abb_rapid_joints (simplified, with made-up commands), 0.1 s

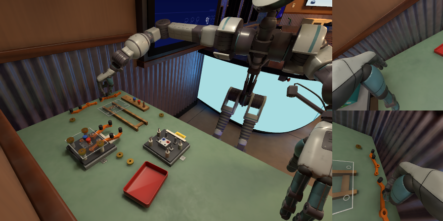R joints 108 100 -103 99 54 -48 62, 533 -798 47, 2 0 -100, 71 -71 1, 3, tips 21 41 153, 24 73 155, 9 55 79. L joints 84 40 -42 102 46 -93 39, 810 220 241, 1 -1 -100, -100 0 -1, 119, tips 21 14 152, 30 -130 154, 6 -130 154. Torso joints 482. Base. Camera 1167 80 600, -70 -43 -56, -55 84 4
T_ROB_R: MoveAbsJ [107.6,99.6,-102.9,98.5,53.9,-48.2,62.1], v10, fine, tool0;
T_ROB_R: g_MoveTo 2.5;
T_ROB_R: Set_thumb [21.2,41.0,152.8];
T_ROB_R: Set_index [24.0,72.7,154.6];
T_ROB_R: Set_middle [9.0,55.1,79.1];
T_ROB_L: MoveAbsJ [84.1,40.2,-42.2,101.6,45.6,-92.6,39.4], v10, fine, tool0;
T_ROB_L: g_MoveTo 119.0;
T_ROB_L: Set_thumb [21.4,13.5,151.9];
T_ROB_L: Set_index [29.9,-129.6,153.6];
T_ROB_L: Set_middle [5.8,-130.1,154.5];
Set_torso [481.9];
Set_base [0.0,0.0,0.0];

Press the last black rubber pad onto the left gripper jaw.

T_ROB_R: MoveAbsJ [107.2,99.4,-103.3,98.4,53.4,-47.5,62.9], v50, fine, tool0;
T_ROB_R: g_MoveTo 0.0;
T_ROB_R: Set_thumb [23.6,59.5,147.1];
T_ROB_R: Set_index [27.1,54.2,148.0];
T_ROB_R: Set_middle [9.0,55.1,79.0];
